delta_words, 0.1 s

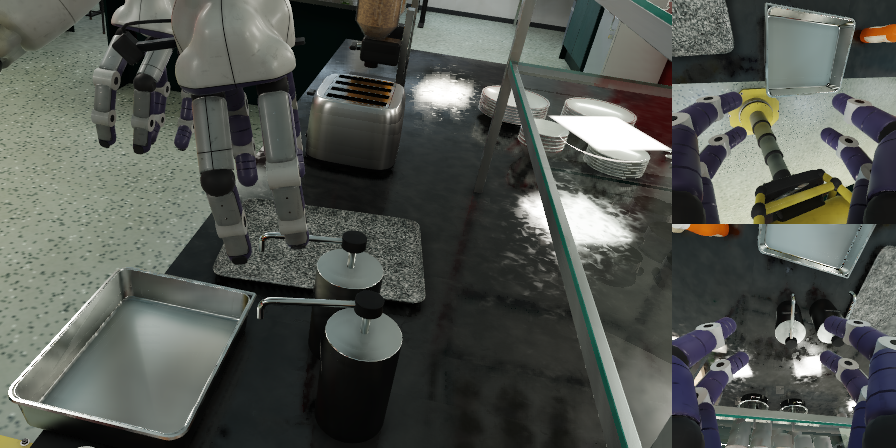R -42 312 549, 21 98 3, -8 -2 100, 128, tips 29 -82 234, 29 71 234, -29 71 234, -29 -71 234. L -266 389 851, -8 93 -35, -14 -36 -92, 131, tips 29 83 235, 29 -74 235, -29 -74 235, -29 74 235. Camera 1606, 6 53 85, 99 -11 0

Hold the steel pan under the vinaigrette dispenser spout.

R right 51 down 14 away 12 ccw 2 tipright 5 close 19t500510500i500488500m500488500r500512500 L right 29 down 40 near 21 tipnear 7 cw 1 close 18t500491500i500512500m500512500r500488500
